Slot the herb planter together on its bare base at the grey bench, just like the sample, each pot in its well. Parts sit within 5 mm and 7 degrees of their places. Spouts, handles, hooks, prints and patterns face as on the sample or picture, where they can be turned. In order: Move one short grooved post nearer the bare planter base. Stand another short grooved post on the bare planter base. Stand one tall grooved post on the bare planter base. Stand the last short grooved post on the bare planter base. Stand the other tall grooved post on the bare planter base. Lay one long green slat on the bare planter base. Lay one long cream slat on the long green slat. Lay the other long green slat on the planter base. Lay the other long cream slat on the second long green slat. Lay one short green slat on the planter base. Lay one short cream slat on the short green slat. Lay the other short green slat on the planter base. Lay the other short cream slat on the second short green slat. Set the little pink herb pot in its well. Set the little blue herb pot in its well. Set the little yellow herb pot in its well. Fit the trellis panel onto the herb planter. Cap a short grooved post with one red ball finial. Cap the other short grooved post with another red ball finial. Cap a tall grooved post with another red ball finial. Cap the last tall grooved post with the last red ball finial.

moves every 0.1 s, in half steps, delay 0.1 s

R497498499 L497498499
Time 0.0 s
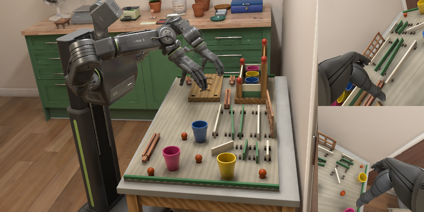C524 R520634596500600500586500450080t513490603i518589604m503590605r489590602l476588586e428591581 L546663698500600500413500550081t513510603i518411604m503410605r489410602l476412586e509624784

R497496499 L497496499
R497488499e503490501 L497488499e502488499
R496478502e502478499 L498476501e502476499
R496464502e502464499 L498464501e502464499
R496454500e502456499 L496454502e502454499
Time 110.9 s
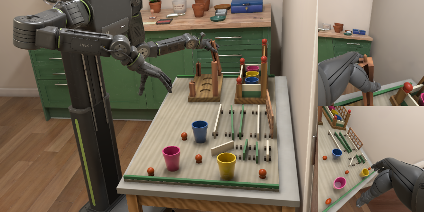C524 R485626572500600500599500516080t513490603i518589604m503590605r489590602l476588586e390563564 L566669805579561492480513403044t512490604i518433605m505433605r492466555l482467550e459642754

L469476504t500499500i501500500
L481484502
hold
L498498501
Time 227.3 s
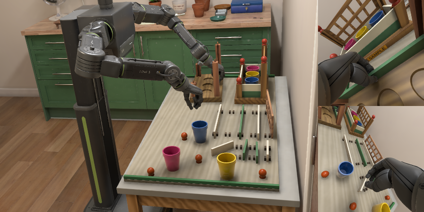C524 R519663611500600500590500543006t512530604i520549605m505549606r492534555l482533550e432596577 L563703768503600501400503509004t511472605i517457605m503455605r492466555l482467550e496615814

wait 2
L498500501t500498500i501500500m500499500
Lt500499500i500500501m500501500
Lt500501500i500499500m500499500
Lt500501500i499499500m500499500
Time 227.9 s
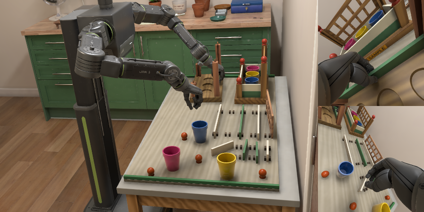C524 R519663611500600500590500543006t512530604i520549605m505549606r492534555l482533550e432596577 L563703768503600501400503509006t511473605i517455606m503454606r492466555l482467550e496615814

Lt500502500i499498499m500498500
Lt500503500i499497500m499497500
Lt501503500i501494500m500494500
Lt501501499i502494500m501495499
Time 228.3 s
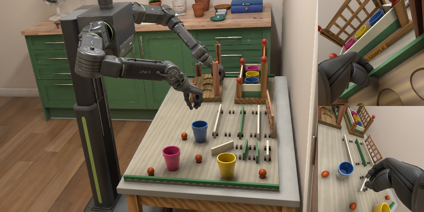C524 R519663611500600500590500543006t512530604i520549605m505549606r492534555l482533550e432596577 L563703768503600501400503509012t511476605i516452605m502450605r492466555l482467550e496615814

Lt501499500i502495500m502496500
Lt501499500i502497500m502498500
hold
Li501499500
hold
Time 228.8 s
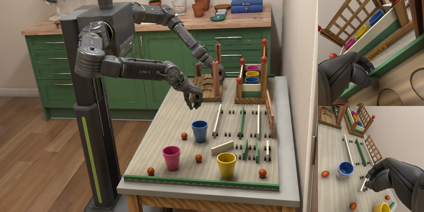C524 R519663611500600500590500543006t512530604i520549605m505549606r492534555l482533550e432596577 L563703768503600501400503509017t513475605i519446605m505446605r492466555l482467550e496615814

hold
L499476498t500504500i501496500m500496500
L502450495
L518420481500502500500
L532402463i500499500
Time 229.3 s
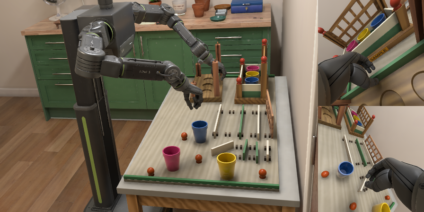C524 R519663611500600500590500543006t512530604i520549605m505549606r492534555l482533550e432596577 L563698767503600501400503509023t512479605i520443605m505443605r492466555l482467550e495614815

L539396442498504501500
L541400426499504503500
L535408413501506502500e548478465
L530418402
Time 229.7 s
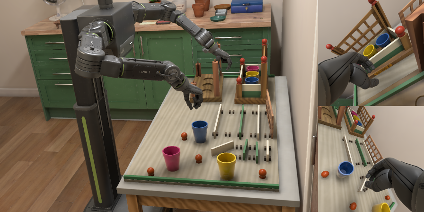C524 R519663611500600500590500543006t512530604i520549605m505549606r492534555l482533550e432596577 L570680757502600500401502511024t512479605i520442605m505442605r492466555l482467550e498609814

L520430391500504500500
L513442381500504500500
L505454377498504501500
L498466373498504501500e561498417
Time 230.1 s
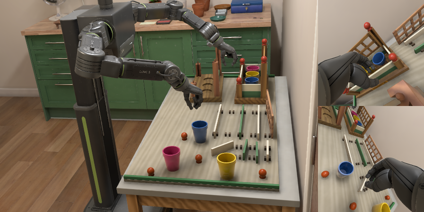C524 R519663611500600500590500543006t512530604i520549605m505549606r492534555l482533550e431596577 L574667734502600501401502514024t512479605i520442605m505442605r492466555l482467550e511607801

L493478371498504501500
L486490370500504500500
L480502371500504500500
L473514371500506500500
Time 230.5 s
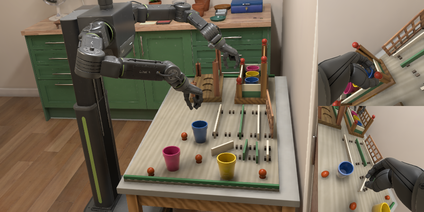C524 R519663611500600500590500543006t512530604i520549605m505549606r492534555l482533550e431596577 L573665714501600501401501516024t512479605i520442605m505442605r492466555l482467550e518607789

L469526376e529524396
L462538381498504501500e521526398
L455552389498504501500e512532402
L452564397
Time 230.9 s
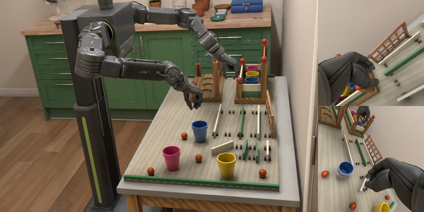C524 R519663610500600500590500543006t512530604i520549605m505549606r492534555l482533550e431596577 L567670692500600500402500518024t512479605i520442605m505442605r492466555l482467550e524612771

L447576410500504500500
L444586422500506500500
L442594437
L442596450497504499500e476556443
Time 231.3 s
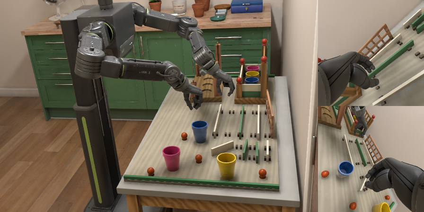C524 R519663610500600500590500543006t512530604i520549605m505549606r492534555l482533550e431596577 L557686674500600501402499522024t512479605i520442605m505442605r492466555l482467550e522623752

L450584464497504499500e477546455
L460566476
L477540489
hold
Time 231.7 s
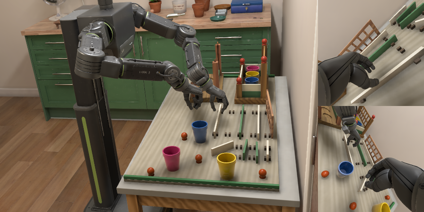C524 R519663610500600500590500543006t512530604i520549605m505549606r492534555l482533550e431596577 L550699668500600500403500523024t512479605i520442605m505442605r492466555l482467550e519629746

hold
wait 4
L500498504
hold
hold
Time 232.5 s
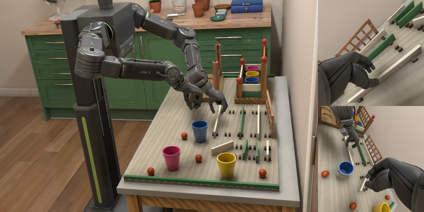C524 R519663610500600500590500543006t512530604i520549605m505549606r492534555l482533550e431596577 L549700668500600500403500523024t512479605i520442605m505442605r492466555l482467550e519630746

hold
L498510501
L498524501
L496536502
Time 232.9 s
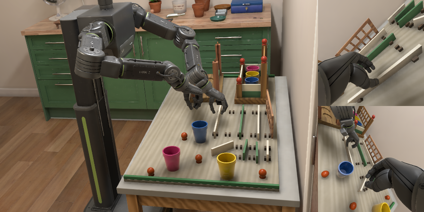C524 R519663610500600500590500543006t512530604i520549605m505549606r492534555l482533550e431596577 L549702668500600500403500523024t512479605i520442605m505442605r492466555l482467550e518631745

L497540503
L497536503500500500500
L499528503
L499516503
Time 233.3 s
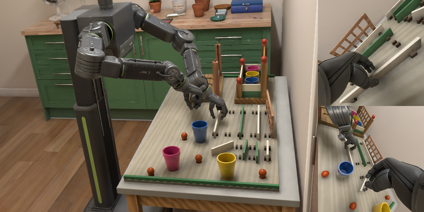C524 R519663610500600500590500543006t512530604i520549605m505549606r492534555l482533550e431596577 L549708668500600500403500523024t512479605i520442605m505442605r492466555l482467550e516635744

hold
hold
hold
Lt501492500i498506500m499506500
Lt501490500i498509501m498510501
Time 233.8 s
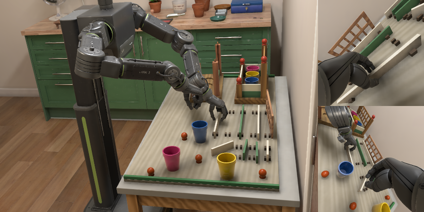C524 R519663610500600500590500543006t512530604i520549605m505549606r492534555l482533550e431596577 L549709668500600500403500523022t513478605i520444605m505443605r492466555l482467550e515635743

Li498509500m499511500
Li499509499
hold
Lt500497499i500505498m500504498
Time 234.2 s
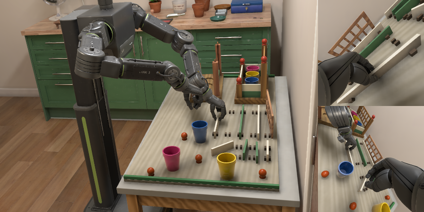C524 R519663610500600500590500543006t512530604i520549605m505549606r492534555l482533550e431596577 L549709668500600500403500523006t513471605i518453605m503453606r492466555l482467550e515635743

Lt500495498i499507497m500504498
Lt500493497i499509496m500505498
Lt500490497i499510496
Lt500487496i500510496
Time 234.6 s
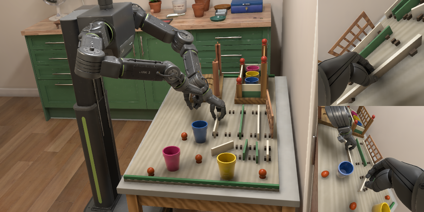C524 R519663610500600500590500543006t512530604i520549605m505549606r492534555l482533550e431596577 L549709668500600500403500523004t513472605i517456604m503455605r492466555l482467550e515635743

Lt500485496i500510496m500502499
hold
hold
L499478503
L499460503e514476507
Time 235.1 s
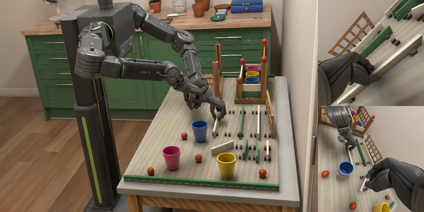C524 R519663610500600500590500543006t512530604i520549605m505549606r492534555l482533550e431596577 L549709668500600500403500523003t513471605i519456605m503455605r492466555l482467550e515635743

L499442503
L497442503
L499458503
L498478501
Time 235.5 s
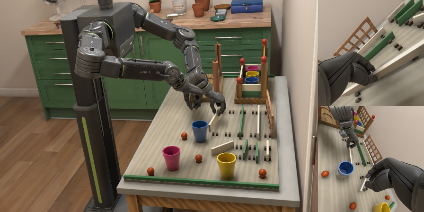C524 R519663610500600500590500543006t512530604i520549605m505549606r492534555l482533550e431596577 L549700669500600500403500523004t512472605i519457604m503454605r492466555l482467550e519630746

hold
hold
hold
L513480505
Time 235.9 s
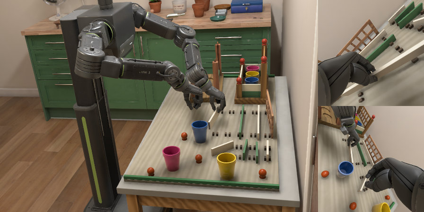C524 R519663610500600500590500543006t512530604i520549605m505549606r492534555l482533550e431596577 L549699668500600500403500523004t512472605i519457604m503454605r492466555l482467550e519630746

L530458508500498500500
L553432515501496502500
L567414520501496502500e523448511
L576402526501494502500e525440515
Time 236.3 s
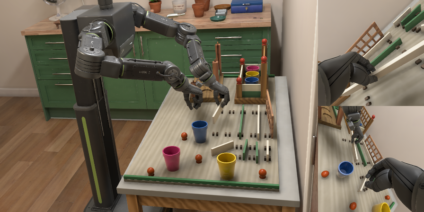C524 R519663610500600500590500543006t512530604i520549605m505549606r492534555l482533550e431596577 L556691670499600500402499522004t512472605i519457604m503454605r492466555l482467550e520626747

L579398532e522440519
L579402543502494499500e518442525
L577406552
L574412565503494501500
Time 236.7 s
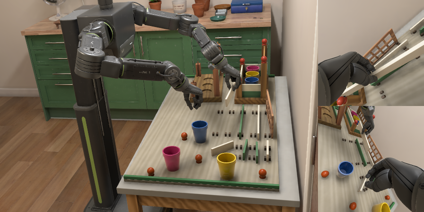C524 R519663610500600500590500543006t512530604i520549605m505549606r492534555l482533550e431596577 L570673675499600501402499519004t512472605i519457604m503454606r492466555l482467550e525616751

L572416575
L566424586501494502500
L562430595500494500500
L553440605500494500500e498470563
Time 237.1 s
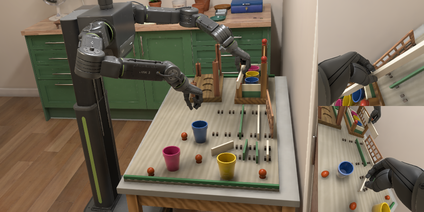C524 R519663610500600500590500543006t512530604i520549605m505549606r492534555l482533550e431596577 L584658691498600502401497515004t512472605i519457604m503454606r492466555l482467550e526606761

L546448613502494499500e493472570
L536456620503494501500e488474574
L525464625e483480578
L513472628501496502500e474488587
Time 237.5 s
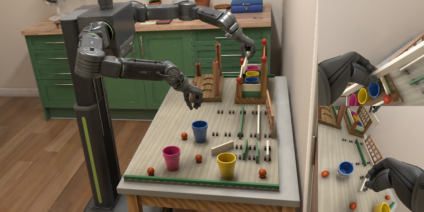C524 R519663610500600500590500543006t512530604i520549605m505549606r492534555l482533550e431596577 L591650708497600503401497512004t512472605i519457604m503454606r492466555l482467550e525603771

L501480632501494502500e469488589
L489488633
L475492633503494501500
L461496626503494501500
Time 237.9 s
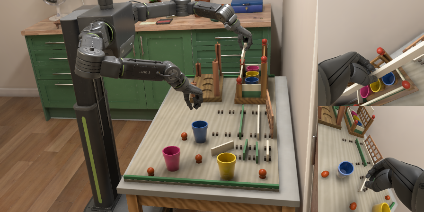C524 R519663611500600500590500543006t512530604i520549605m505549606r492534555l482533550e431596577 L591647732497600503400496509004t512472605i519457604m503454606r492466555l482467550e520600788

L448500621501494502500
L430504612501494502500
L417506602
L405506590501496502500
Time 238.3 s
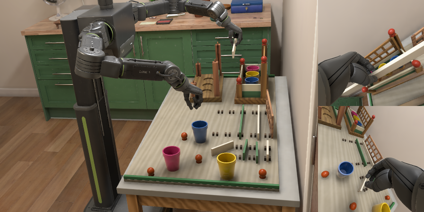C524 R519663611500600500590500543006t512530604i520549605m505549606r492534555l482533550e431597577 L582647753496600503400496506004t512472605i519457604m503454606r492466555l482467550e509600805

L399504578502496504500
L411504559502496504500
L429502542502496504500
L457502522
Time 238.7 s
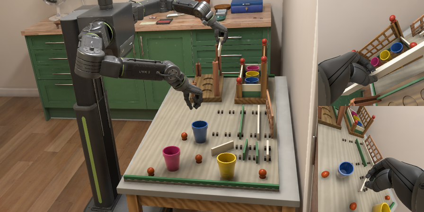C524 R519663611500600500590500543006t512530604i520549605m505549606r492534555l482533550e431597577 L566648766496600504400496503004t512472605i519457604m503454606r492466555l482467550e493599819

L480500509
hold
hold
hold
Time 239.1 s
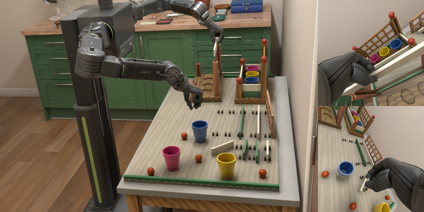C524 R519663611500600500590500543006t512530604i520549605m505549606r492534555l482533550e432597577 L562648768495600504400495502004t512472605i519457604m503454606r492466555l482467550e488599822

hold
hold
L497500499
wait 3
L497508499
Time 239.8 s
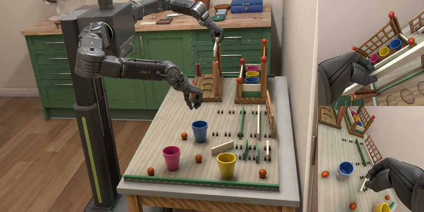C524 R519663611500600500590500543006t512530604i520549605m505549606r492534555l482533550e431597577 L562648768494600504400494502004t512472605i519457604m503454606r492466555l482467550e488599822

L496520500501498497500
L496528500
L497528499
L498520501500498500500
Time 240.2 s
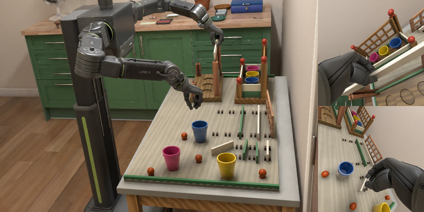C524 R519663611500600500590500543006t512530604i520549605m505549606r492534555l482533550e431597577 L562653768495600505400495501004t512472605i519457604m503454606r492466555l482467550e489600822

L498514501
L498508501
L497506499
L497504499
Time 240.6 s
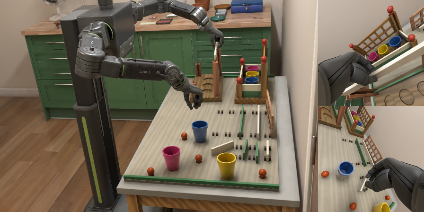C524 R519663611500600500590500543006t512530604i520549605m505549606r492534555l482533550e431597577 L562655768495600505400495501004t512472605i519457604m503454606r492466555l482467550e489600822

hold
L498504501
L499504503497500499500
L498506501
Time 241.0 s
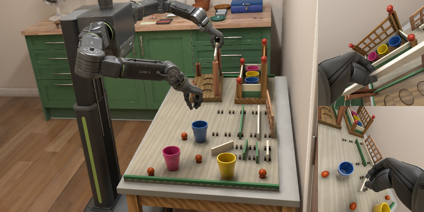C524 R519663611500600500590500543006t512530604i520549605m505549606r492534555l482533550e431597577 L562656768495600505400495501004t512472605i519457604m503454606r492466555l482467550e489600822

L496504502
L498504501498500501500
L500504500
L500508500
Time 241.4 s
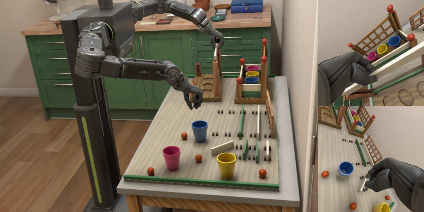C524 R519663611500600500590500543006t512530604i520549605m505549606r492534555l482533550e431597577 L562657768495600503400495501004t512472605i519457604m503454606r492466555l482467550e489601822

L498508501
L496506502
hold
hold
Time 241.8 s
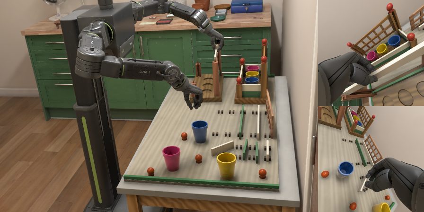C524 R519663611500600500590500543006t512530604i520549605m505549606r492534555l482533550e431597577 L562658768495600503400495501004t512472605i519457604m503454606r492466555l482467550e489601822

hold
L497516499e505498497
L497532499e510502493
L500548500
L500554500
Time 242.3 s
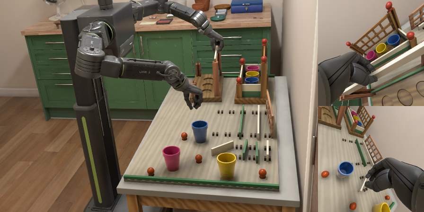C524 R519663611500600500590500543006t512530604i520549605m505549606r492534555l482533550e432596577 L562662768495600503400495501004t512472605i519457604m503454606r492466555l482467550e490601821

L498556501
L497556499
L497554499
L499546498
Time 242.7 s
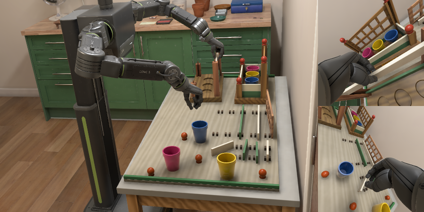C524 R519663611500600500590500543006t512530604i520549605m505549606r492534555l482533550e432596577 L562671768495600503400495501004t512472605i519457604m503454606r492466555l482467550e491603820

L498528501
L497512499
hold
hold
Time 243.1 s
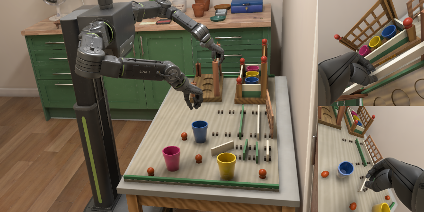C524 R519663611500600500590500543006t512530604i520549605m505549606r492534555l482533550e431596577 L562677768495600503400495501004t512472605i519457604m503454606r492466555l482467550e492605819

hold
L498514501
L500530500
L498544501
L498548501
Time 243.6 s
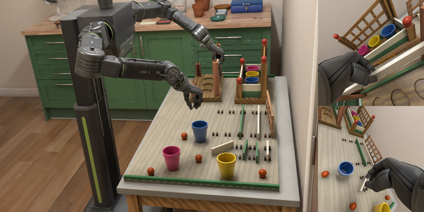C524 R519663611500600500590500543006t512530604i520549605m505549606r492534555l482533550e431596577 L562680768495600503400495501004t512472605i519457604m503454606r492466555l482467550e493606819

L497550499
L499548498
L497542499
L499530498
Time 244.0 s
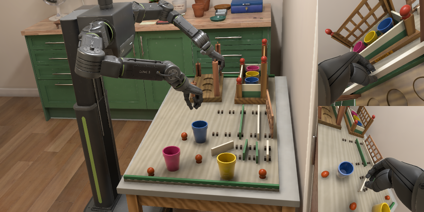C524 R519663611500600500590500543006t512530604i520549605m505549606r492534555l482533550e431596577 L562689768495600503400495501004t512472605i519457604m503454606r492466555l482467550e495610817

L498518501500498500500e508500494
hold
hold
Lt500495499i497499500m501501500
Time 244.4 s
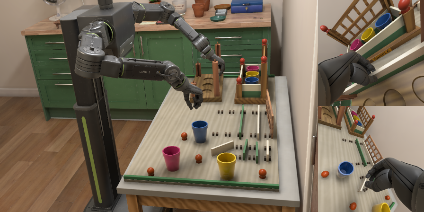C524 R519663611500600500590500543006t512530604i520549605m505549606r492534555l482533550e431596577 L563693768495600503400495500004t511472605i519457604m503454605r492466555l482467550e496611815

Lt501493498m501502499
Lt501494498i499499499
Lt501498499i501501499m500501499
Lt500501500i502502500m499500500
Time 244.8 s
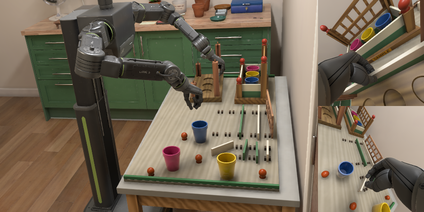C524 R519663611500600500590500543006t512530604i520549605m505549606r492534555l482533550e432596577 L562693768495600503400495500005t511472605i517455604m504453606r492466555l482467550e496611815

Lt500502500i501501500m499499500
Lt500502500i501499500m499498500
Lt500502500i500498500m499497500
Lt501504500i501493500m500495500
